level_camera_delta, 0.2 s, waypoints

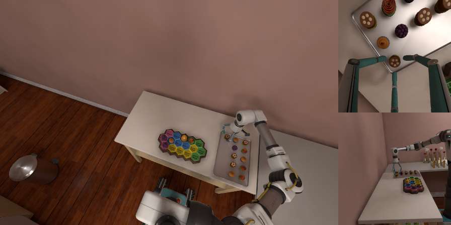R 437 1037 422, 0 100 0, -99 0 -16, 55, tips 0 -33 199, 30 17 199, -29 17 200. Base. Camera 1088, 0 86 52, 100 1 0

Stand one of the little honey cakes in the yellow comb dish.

R500515500500500500492t500504500i496498500m505497500 B500500500
